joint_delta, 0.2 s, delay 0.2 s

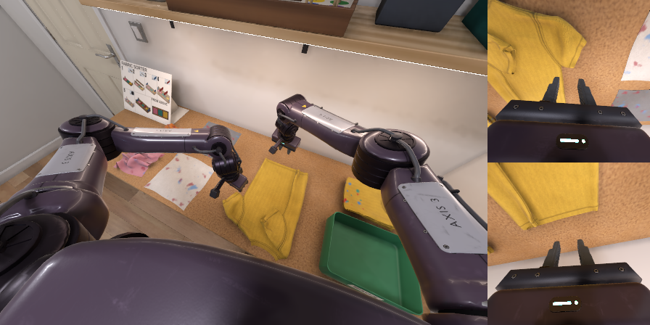R joints 83 -3 -106 40 -68 -10 157, 660 -39 126, 29 -12 -95, 37 93 0, 34. L joints 72 44 -93 113 -72 -25 132, 423 132 112, 17 -6 -98, 37 93 0, 36. Torso joints 791. Base. Camera 127 20 713, 57 15 -81, 26 -97 0

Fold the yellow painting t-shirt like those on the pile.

L500499500499500500500500 B501476580
